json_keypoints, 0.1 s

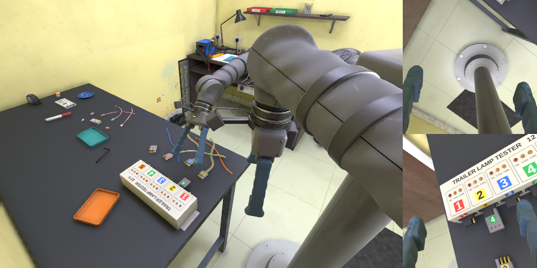R 527 -253 158, 46 52 -72, 43 -84 -33, 124. L 416 -1 292, 0 0 -100, -43 -90 0, 124. Camera 589 241 629, -18 -78 -60, -97 23 -1
{"right": {"points": [471.0, -315.4, 243.8, 495.7, -192.8, 181.2, 558.0, -313.8, 134.2]}, "left": {"points": [415.9, -0.8, 412.2, 385.0, -66.0, 292.3, 446.6, 64.2, 292.1]}}

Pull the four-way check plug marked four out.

{"right": {"points": [467.3, -310.2, 238.7, 487.2, -196.0, 160.3, 566.3, -314.6, 140.0]}, "left": {"points": [415.8, -0.8, 412.2, 385.0, -66.1, 292.3, 446.6, 64.1, 292.1]}}
